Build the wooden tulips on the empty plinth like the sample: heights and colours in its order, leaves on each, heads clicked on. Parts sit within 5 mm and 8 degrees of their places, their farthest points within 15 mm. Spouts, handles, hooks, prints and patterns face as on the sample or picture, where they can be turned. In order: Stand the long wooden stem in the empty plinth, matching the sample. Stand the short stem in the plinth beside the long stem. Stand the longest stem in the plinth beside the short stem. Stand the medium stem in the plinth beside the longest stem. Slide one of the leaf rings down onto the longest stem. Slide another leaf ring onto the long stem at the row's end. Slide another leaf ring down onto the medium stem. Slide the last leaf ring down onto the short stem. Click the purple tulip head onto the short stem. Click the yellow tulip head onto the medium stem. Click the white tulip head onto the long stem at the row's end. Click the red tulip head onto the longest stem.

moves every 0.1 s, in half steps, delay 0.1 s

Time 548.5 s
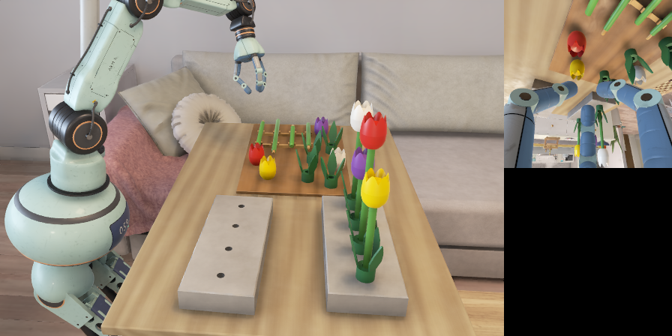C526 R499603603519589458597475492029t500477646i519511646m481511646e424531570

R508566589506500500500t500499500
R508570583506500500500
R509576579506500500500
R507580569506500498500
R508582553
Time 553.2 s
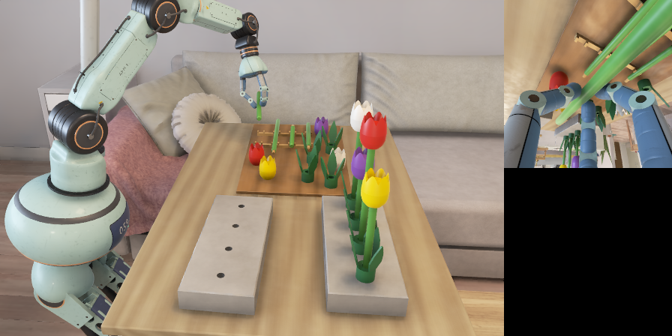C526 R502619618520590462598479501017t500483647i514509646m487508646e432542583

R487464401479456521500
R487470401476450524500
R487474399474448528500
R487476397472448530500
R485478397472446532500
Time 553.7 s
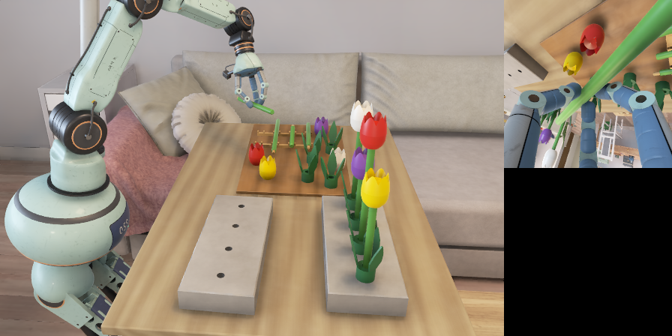C526 R498610591520586452589504545017t500483647i514509646m487508646e424530568

R487480399472448532500
R487482397472450532500
R487484397472450534500
R487484397473452536500
R487484397473452538500
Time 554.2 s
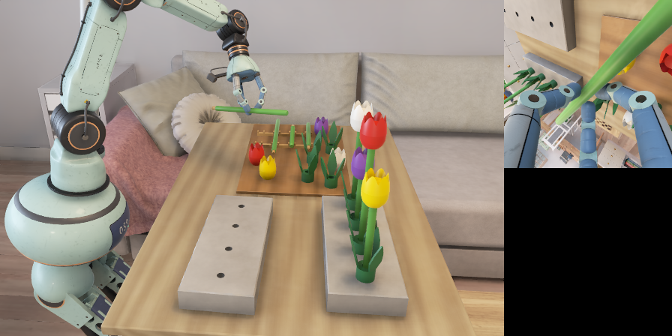C526 R495605562521578441552542574017t500483647i514509646m487508646e415524556

R485486397471454538500
R485486397471454540500
R487486397471456542500
R487488397473458542500
R487490395473458544500
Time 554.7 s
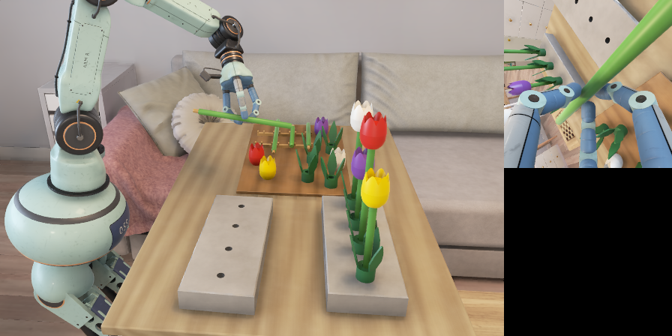C526 R491600534521570431498571571017t500483647i514509646m487508646e406520548

R487490395473458544500
R487490395471460546500
R487490395471460546500
R487492395473462548500
R485492395473464550500
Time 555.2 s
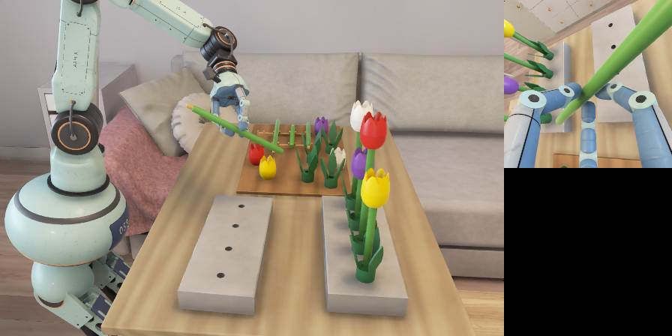C526 R488597505521560423445572541017t500483647i514509646m487508646e400518543

R487494393473466550500
R487496395473468550500
R487498395473468550500
R487500395474470550500
R487504393474472550500
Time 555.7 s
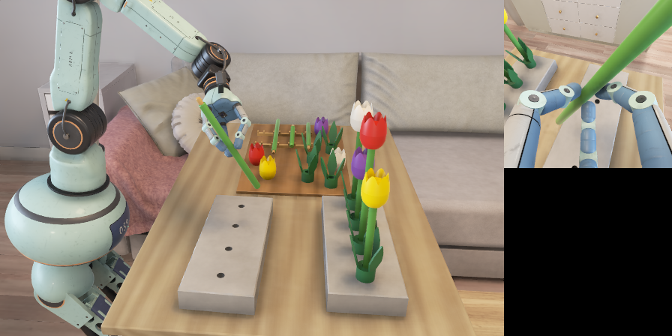C526 R484596476520549415409542503017t500483647i514509646m487508646e399518542

R487508395477476547500
R487512395481480539500
R489520397484486531500
R490532411489490519500
R493542431495494510500
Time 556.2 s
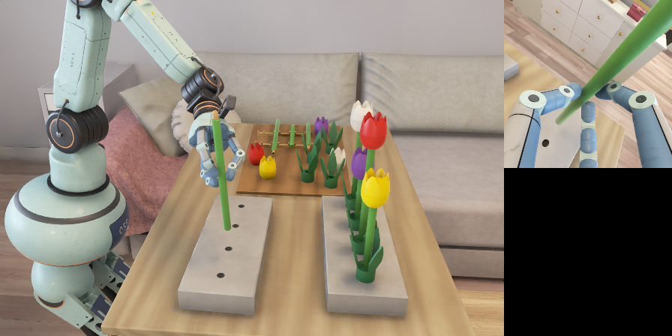C526 R480599448519540410402505481017t500483647i514509646m487508646e407520537

R495544460498498504500
R499538482498500502500
R500522496
hold
hold
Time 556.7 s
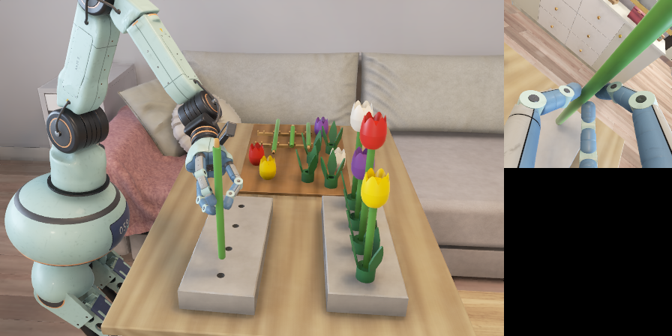C526 R479608440519539410402501480017t500483647i514509646m487508646e415523531

hold
R498510494
R497522488
R497528486
R499526490
R498522494
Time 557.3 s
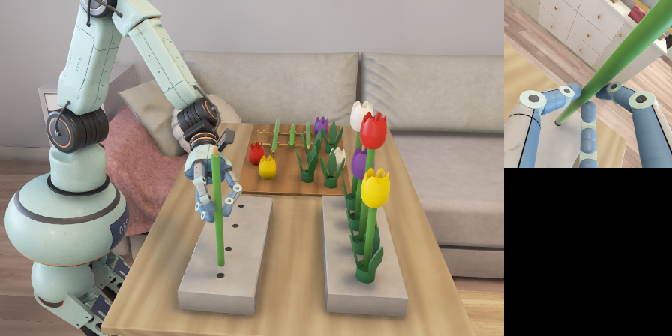C526 R479612438519539410402501480017t500483647i514509646m487508646e417525529

R498518498
R500514500
R500512500
R500512500
R500510500
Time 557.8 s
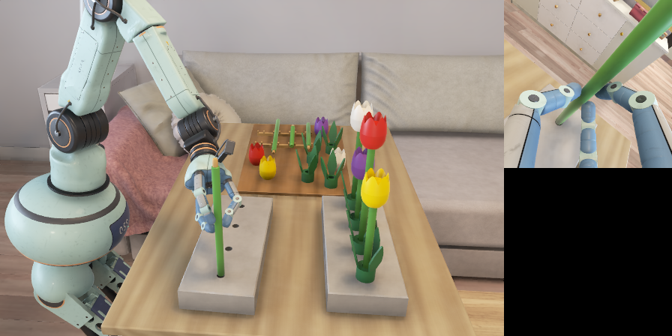C526 R479617437519539410402501480017t500483647i514509646m487508646e420527527

hold
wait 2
Rt500510496i494493497m504493497
R500502498t500515492i487489492m511489492
R500504498t500519490i483487489m515487489
R500506500
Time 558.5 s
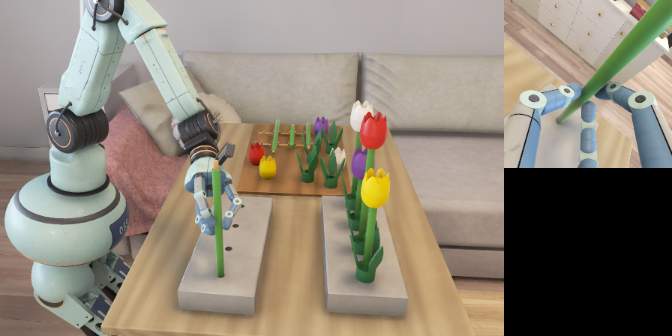C526 R479618437519539410402501480015t500483647i513508646m488508646e421527527

R500508500t500517491i487487491m511486491
R500510500i490486492m507486493
Rt500518491m505486494
hold
hold
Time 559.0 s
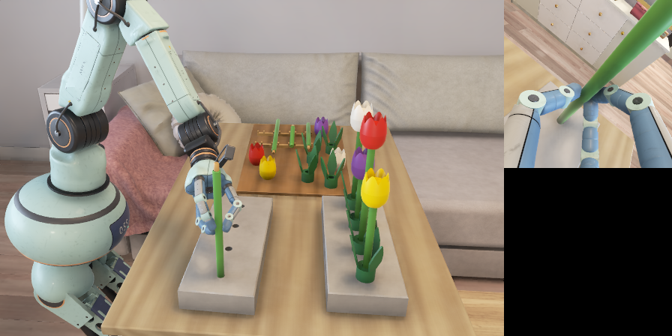C526 R479619437519539410402501480009t500483647i509508644m494508643e422528526

R500510500t500518490i492486492m504485494
R500518500
R500524498i492486493m503485495
R500528498
R500528500t501519490i493487493m501485495
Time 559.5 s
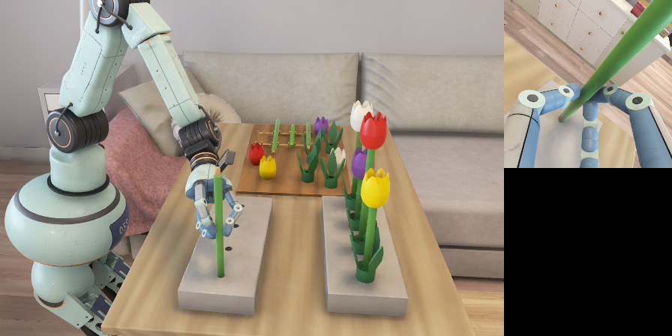C526 R479622437519539410402501480009t500483647i509507644m494507643e423529525

R500528500
R500524500
R500518500m500485495
R500514500
R500512500t501520489i493486493m499485496
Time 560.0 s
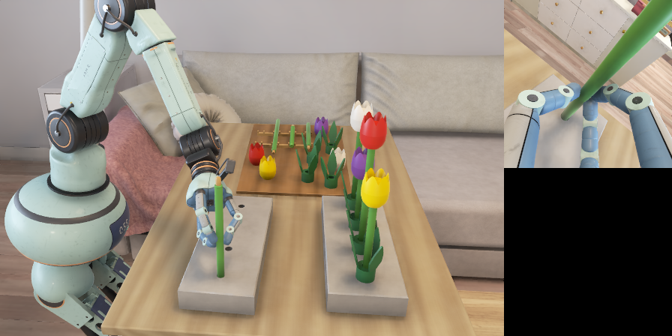C526 R479627437519538410402502480009t500482647i510507644m494507643e427531523

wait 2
R500516500t501520489i494486493m498486497
R500520500
R500522500t500518492i485491490m510491492
R500524500
hold
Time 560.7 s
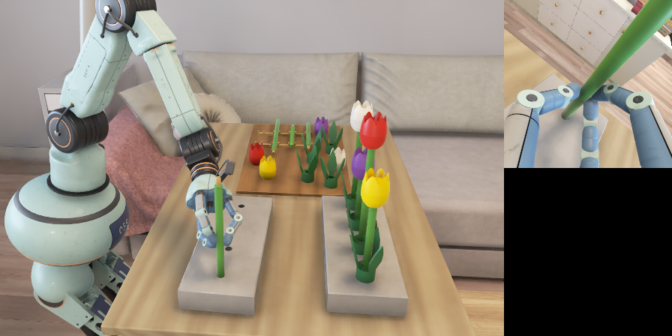C526 R479628438519538410402502480009t500482646i511507645m496507642e428532523

Ri486488490m505489495
hold
hold
R500504498
R500500498t500513494i489490493m503492496
R500500500t500505498i496497498m501497499
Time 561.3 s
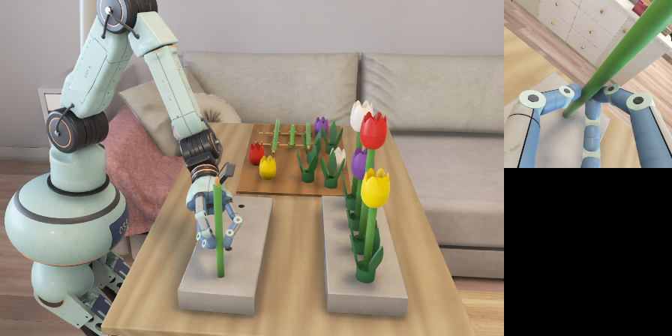C526 R479628438520539410402502480008t500483647i510508644m498508642e428532522

R500500500t500499500i501500500m500501500
Rt500497500i503501500m498502500
Rt500495500i505502500m496503500
Rt500492499i510504500m488504502
Rt500494500i511504502m486503504
